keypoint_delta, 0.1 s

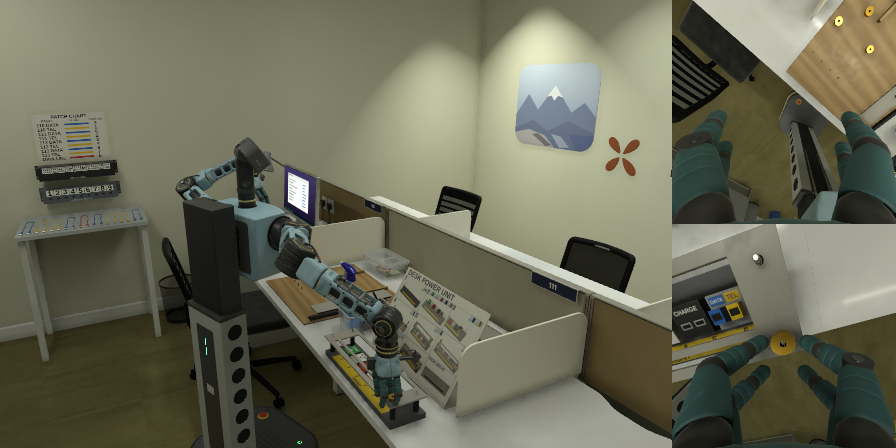R 119 832 1163, 0 100 0, 16 0 -99, 30, tips 19 -23 131, 19 23 131, -19 23 131, -19 -23 131. L -370 545 2134, 0 100 1, 91 1 -42, 112, tips 19 66 131, 19 -66 131, -19 -66 131, -19 66 131. Base. Camera 1672, -1 28 96, 100 2 0

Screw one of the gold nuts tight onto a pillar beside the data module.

R506500490470499482531499517t500500500i500500500m500500500r500500500 L500500500 B500500500
